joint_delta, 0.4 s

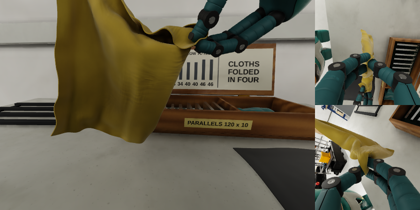R joints 108 83 -83 126 140 -33 97, 393 -36 215, 0 83 -55, 57 -45 -68, 0, tips 0 -8 145, 12 2 148, -12 2 148. L joints 150 69 -97 105 -49 93 64, 395 143 325, 1 0 -100, 100 0 1, 0, tips 0 8 146, 12 -3 147, -12 -6 148. Torso joints 441. Base. Head 5 16. Camera 197 8 177, 96 8 -28, 9 -100 0

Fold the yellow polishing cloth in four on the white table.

R456468518505439534385501t500509496i500491496m500491496 L507484507479509512503500t500489495i500509496m500509496 B500500500
